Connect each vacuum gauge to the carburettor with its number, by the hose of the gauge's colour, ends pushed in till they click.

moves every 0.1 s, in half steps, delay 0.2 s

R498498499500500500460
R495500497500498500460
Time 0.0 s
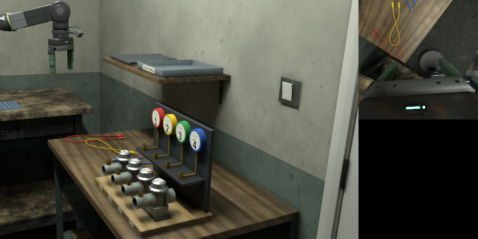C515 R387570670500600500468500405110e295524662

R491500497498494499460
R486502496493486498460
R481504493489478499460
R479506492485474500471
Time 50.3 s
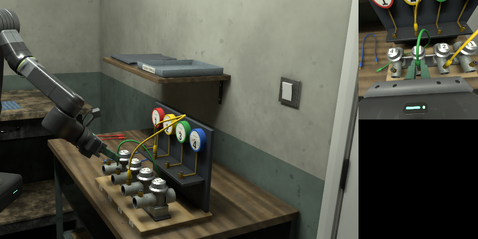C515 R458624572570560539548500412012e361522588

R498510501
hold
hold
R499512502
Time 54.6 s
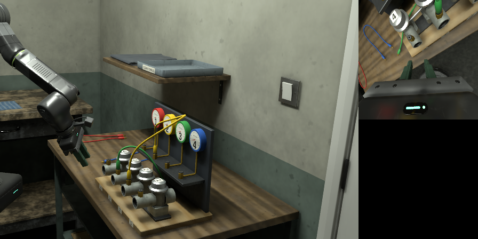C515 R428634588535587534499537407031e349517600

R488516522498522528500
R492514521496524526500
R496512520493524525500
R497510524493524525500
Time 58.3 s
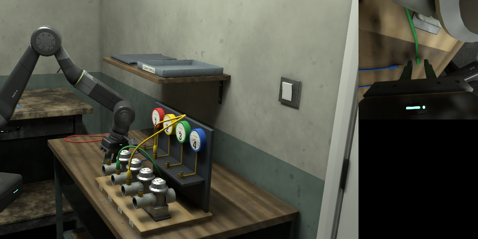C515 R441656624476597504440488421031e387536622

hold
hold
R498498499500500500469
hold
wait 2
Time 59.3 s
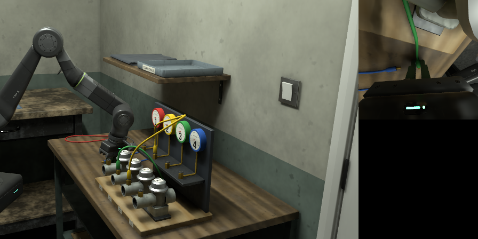C515 R441659624476597503440488421012e389537623

hold
hold
R499498498
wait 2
R498498499
hold
R498496499
R498486499
R500470500
R507446504499494496500
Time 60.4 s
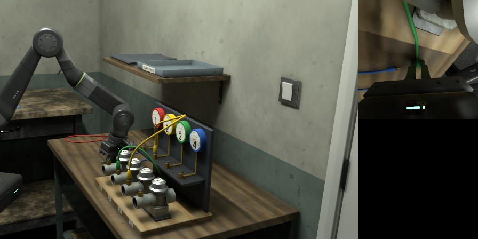C515 R441659624476597503440488421012e388537623

R518424511498490492500
R526412517495484491500
R536408521495480489500
R533410519493478485500
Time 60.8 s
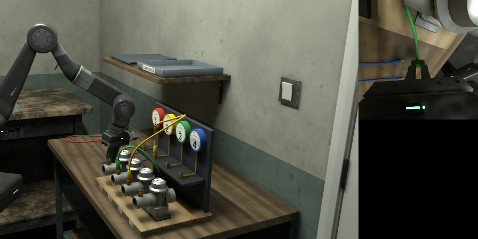C515 R443648625479598502443489419012e383533622

R524410511493476483500
R510412499494474481500
R496414487497474478500
R487416477499474475500
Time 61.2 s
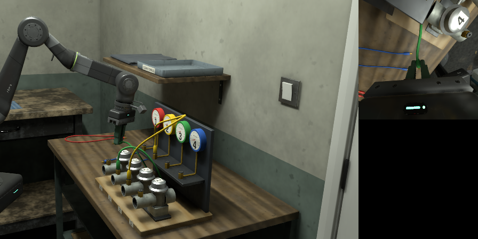C515 R450628629489599494456490411012e374528623

R482418474497472476500
R480418475495472476500
R481424479494474479500
R488452487496484487500
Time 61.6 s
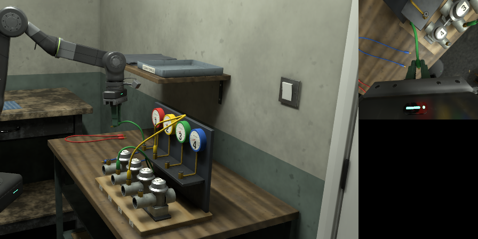C515 R448609625508599492475494403012e357520618

R496484495
hold
hold
hold
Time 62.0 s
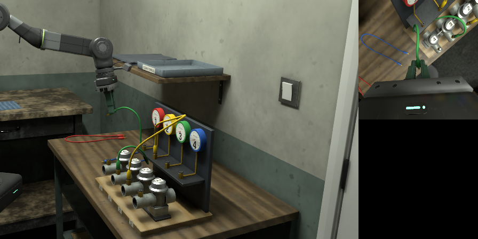C515 R446598622520598491486493401012e346517614

hold
R484498495
R465498488501498502500
R435496480500494506500
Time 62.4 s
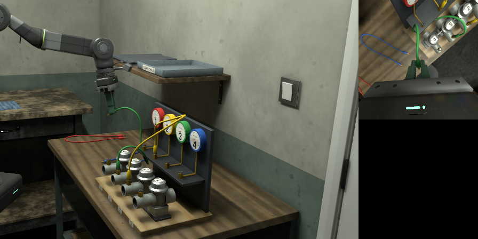C515 R446599622520598490486493401012e346517615

R412494472500494508500
R400494468501494510500
R398494466501492510500
R404494467501492510500
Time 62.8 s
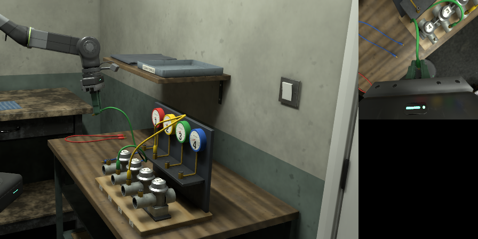C515 R430598618516598492490493401012e336515611

R414492466500492506500
R450488465501490496500
R486486467504490486500
R502490479
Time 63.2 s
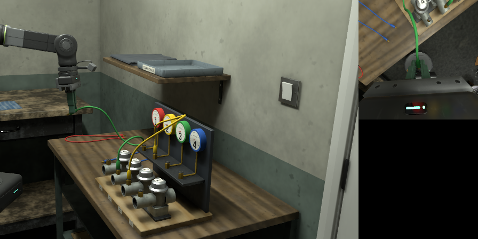C515 R411597610512599493497493400012e317515605

hold
hold
hold
hold
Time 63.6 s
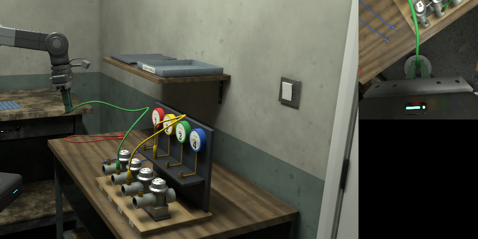C515 R410595607517598495500495400012e311515603

hold
R502500499
R502502499
hold
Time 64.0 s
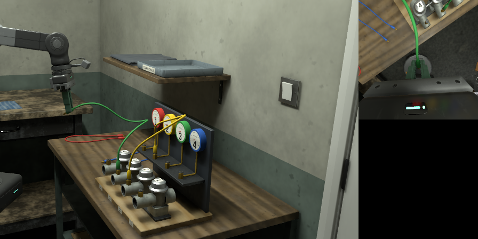C515 R410595607517598495500495400012e311515603

R500500500
hold
hold
hold
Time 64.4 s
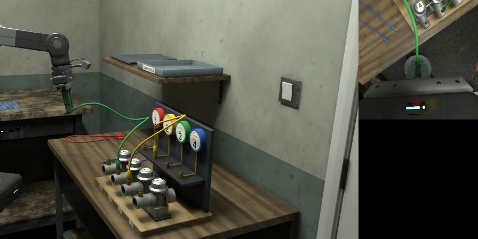C515 R411595607517598495500495400012e311515604

hold
hold
hold
hold
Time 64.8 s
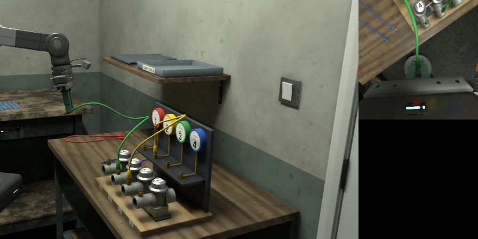C515 R411595607517598495500495400012e311515604

hold
hold
hold
hold
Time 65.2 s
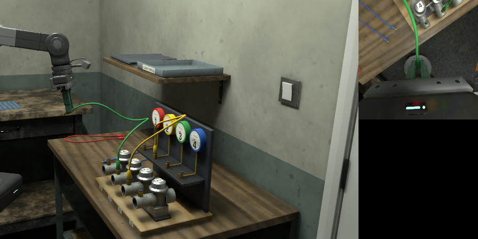C515 R411595607517598495500495400012e311515603

hold
hold
R509498495503498495500
R520496490505494488500
R534496481507492481500
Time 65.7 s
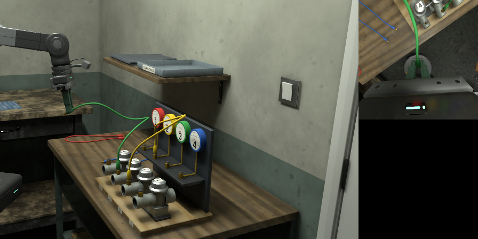C515 R411595607517598495500495400012e311515603

R549494475509488474500
R558492472512486469500
R558492472511486467500
R558490470510486465500
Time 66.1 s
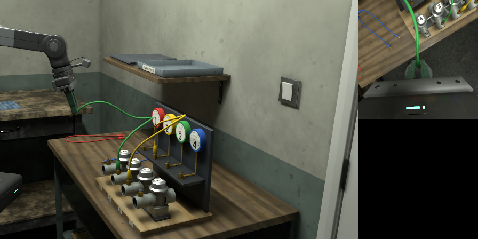C515 R418594603530595502506500400012e311515605

R560490469510486465500
R560490469508486466500
R560488469508488466500
R558488470508488466500
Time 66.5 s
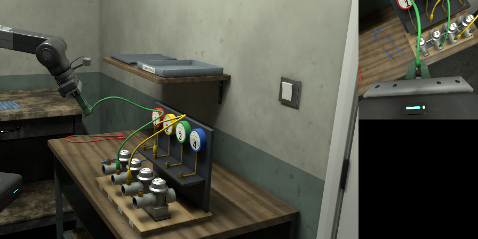C515 R431592596552584514518506402012e314515607

R558488470508488466500
R558486470508488464500
R555486469506488465500
R558490470505490467500
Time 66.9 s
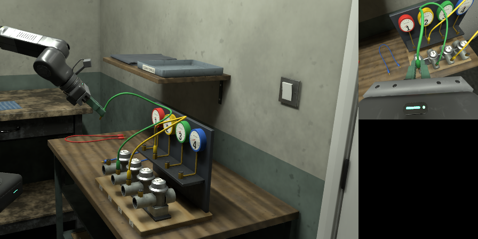C515 R444590590570567525529506404012e323514607

R562496471505494469500
R568510471505500475500
R577524470504504484500
R586536472501508491500
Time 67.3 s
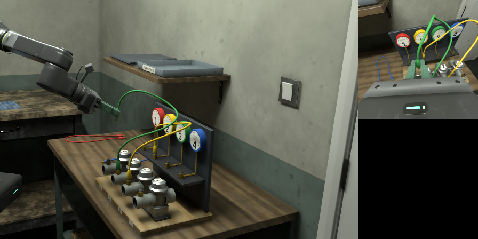C515 R458588583582547533536501407012e336515602

R588542473500510494500
R588544473500510494500
R586544474501512496500
R580544475501512496500
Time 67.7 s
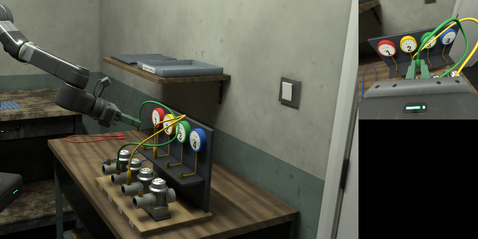C515 R476596576587539529532500405012e355520594

R571544480501510496500
R548546487501506498500
R525544494
R508532498
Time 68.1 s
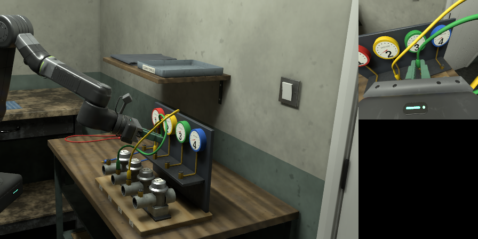C515 R495606570590536522524500403012e372528588

R501520502
R499510502
hold
hold
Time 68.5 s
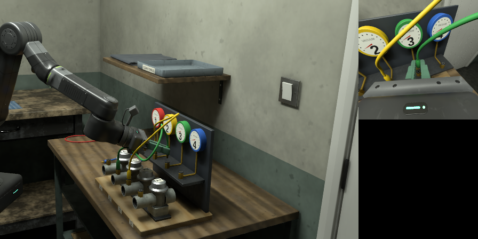C515 R498614569591536521523500403012e378531585

hold
hold
hold
R495498504
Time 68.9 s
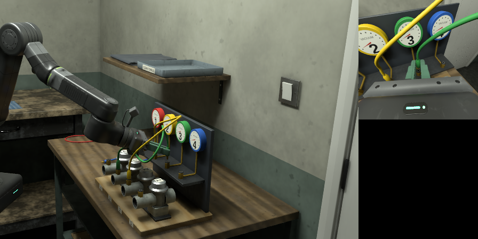C515 R498614569591536522523500403012e379532585

hold
hold
hold
hold
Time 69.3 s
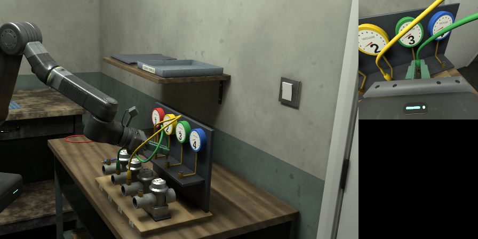C515 R498614569591536522523500403012e378531585

R501504502
R501512504
R501516504
R499516502
R498510501
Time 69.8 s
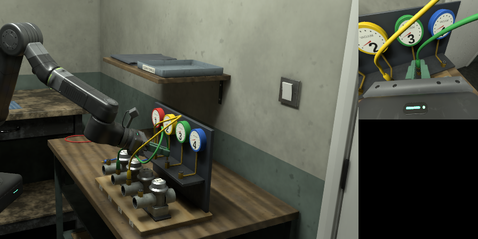C515 R498616569591536522523500403012e379532585

hold
hold
hold
hold
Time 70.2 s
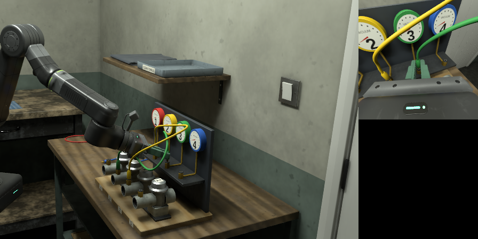C515 R498618569591536522523500403012e380533584

hold
hold
R499510502
R498518501
R498522501503500495500
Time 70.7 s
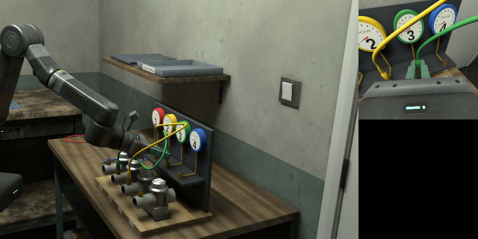C515 R498618569591536522523500403012e380533584

R498522501502500493500
R499522502501500502500
R501522502499500511500
R501522502498500513500
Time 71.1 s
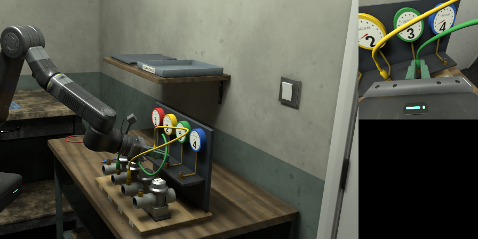C515 R498619569592531522523500403012e382534582

R501520502498500513500
R501508502499500504500
R498498501501500498500
R498496501
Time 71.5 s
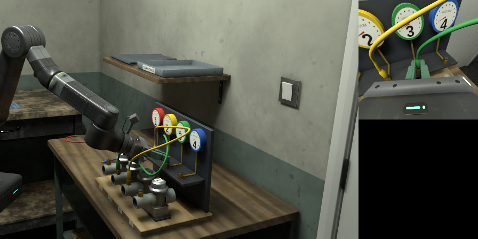C515 R499620569590537521523500403012e382534584

hold
hold
hold
hold
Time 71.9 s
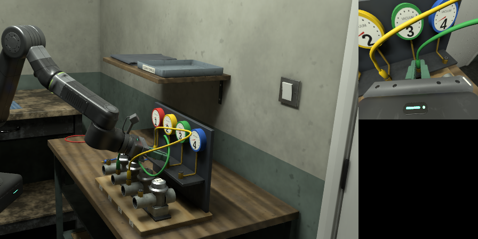C515 R499620569591537521523500403012e381534583

hold
R498496501501500498519
hold
hold
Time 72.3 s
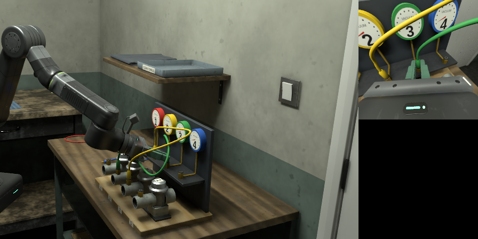C515 R499620569591537521523500403012e381534583

hold
hold
hold
R496498501
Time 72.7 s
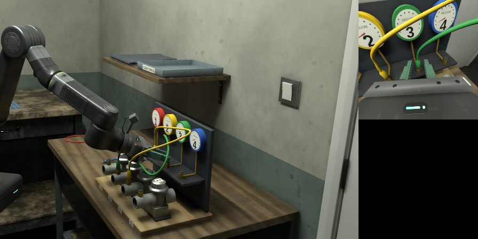C515 R498620569591536521523500403031e381534583

R487492500
R476482497
R462466493
R453454491498498501500
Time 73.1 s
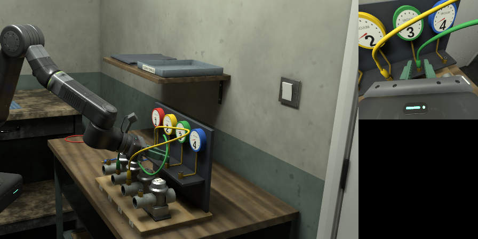C515 R497619569591536521523501403031e380533583

R453444496492496502500
R456440505485492505500
R458442515477488507500
R459446523472486511500
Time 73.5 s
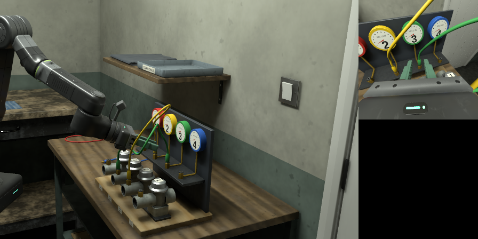C515 R487608568590538522525497403031e370527586

R458448525470486511500
R458452527470486511500
R461464529468488512500
R462476534467490514500
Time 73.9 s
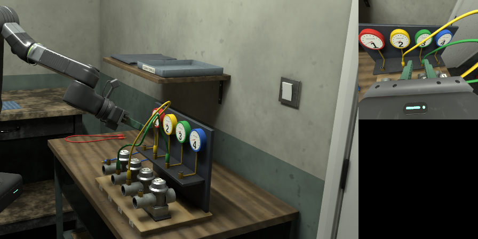C515 R478596572584549522536479409031e357520594

R464486540467492514500
R465496544467494516500
R467500543468496518500
R469502543468496518500
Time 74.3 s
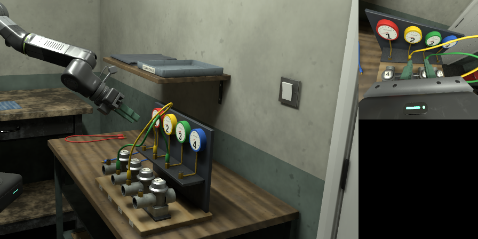C515 R470592580577562514545462419031e346517602

R468506545470496518500
R468510547470498519500
R468520552471500521500
R467532556471500521500
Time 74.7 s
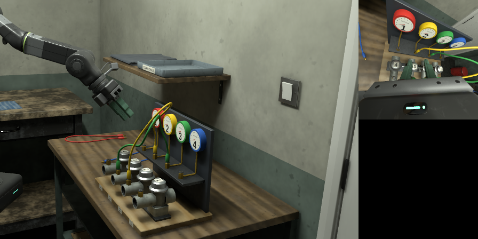C515 R463593591567574500554452431031e340516606

R466546561471500521500
R467560564473500523500
R470568568477502526500
R470568568477502526500
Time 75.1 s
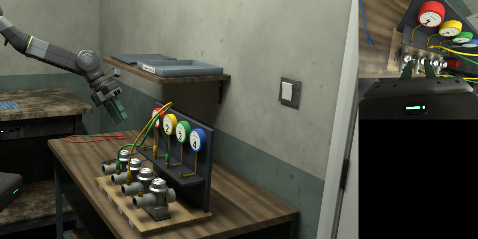C515 R456602604554583483563447442031e340516610

R470570568478502525500
R470570566483502526500
R472570567483502528500
R472568567484504530500
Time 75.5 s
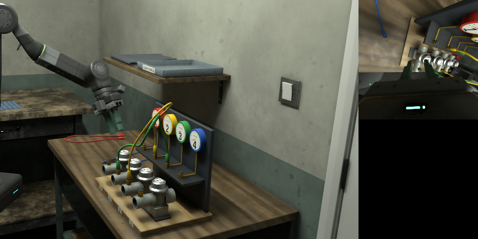C515 R450617619536587467572451450031e351518618

R477568570487504531500
R485564567489506533500
R503558564491508532500
R522548560495510533500
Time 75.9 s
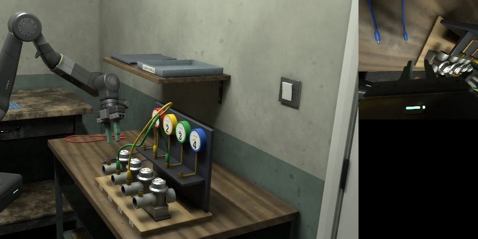C515 R445633634515589456580463453031e365526632

R542538556498512534500
R553532551500512534500
R556528548503514530500
R552522541504514528500
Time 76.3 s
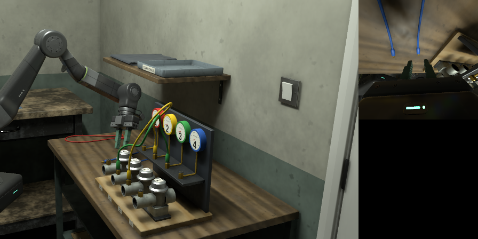C515 R452643648488587452583482447031e383541646

R538516528504510520500
R522510516504504511500
hold
hold
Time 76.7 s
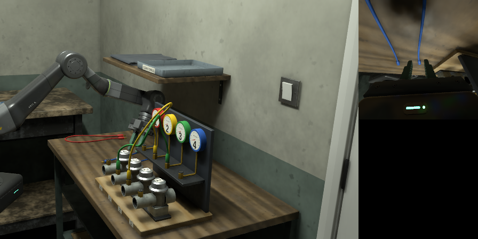C515 R462648656468584456580499440031e400560653

R498498499
hold
R499498498500502500500
hold
R490502486500498500500
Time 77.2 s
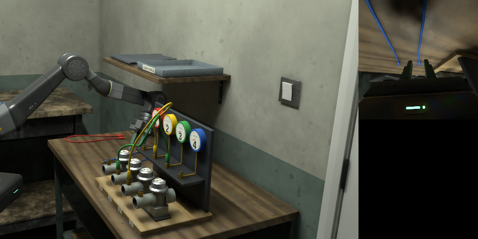C515 R462648657467584456580500440031e401563653

R476510468
R461516447500496500500
R450524432500494500500
R454532439
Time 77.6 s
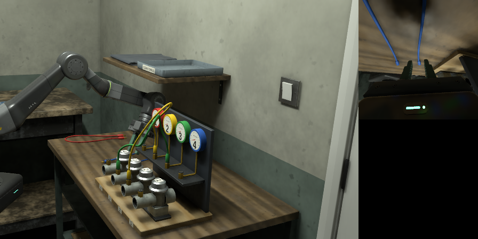C515 R460649653467584456581500441031e400560651

R468536457
R482532476
R493520490
R497510497
